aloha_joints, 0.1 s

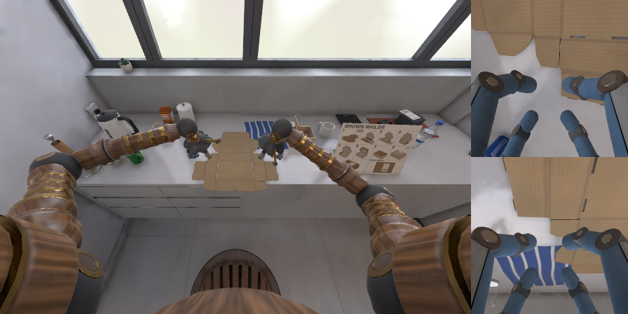R joints 52 52 -85 114 38 -95 7, 698 -186 138, 37 0 -93, 66 70 27, 56, tips 0 -38 179, 37 0 179, 0 37 179, -37 0 179. L joints 52 72 -99 114 50 -79 110, 703 193 137, 38 -1 -93, -66 -70 -26, 56, tips 0 38 179, 37 0 179, 0 -38 179, -37 0 179. Torso joints 389. Base. Head 0 52. Camera 113 0 826, 62 0 -79, 0 -100 0
[0.900, 1.260, -1.733, 1.986, 0.871, -1.381, 1.927, 0.28, 0.000, 0.038, 0.179, 0.037, 0.000, 0.179, 0.000, -0.038, 0.179, -0.037, 0.000, 0.179, 0.905, 0.911, -1.488, 1.997, 0.660, -1.655, 0.124, 0.28, 0.000, -0.038, 0.179, 0.037, 0.000, 0.179, 0.000, 0.037, 0.179, -0.037, 0.000, 0.179, 0.389, 0.000, 0.000, 0.000, -0.001, 0.900]

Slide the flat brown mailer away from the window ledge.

[0.901, 1.252, -1.740, 1.968, 0.863, -1.368, 1.913, 0.27, 0.000, 0.036, 0.178, 0.035, 0.000, 0.178, 0.000, -0.036, 0.178, -0.035, 0.000, 0.178, 0.911, 0.906, -1.494, 1.980, 0.654, -1.637, 0.110, 0.28, 0.000, -0.037, 0.178, 0.036, 0.000, 0.179, 0.000, 0.036, 0.179, -0.036, 0.000, 0.179, 0.388, 0.000, 0.000, 0.000, -0.001, 0.900]
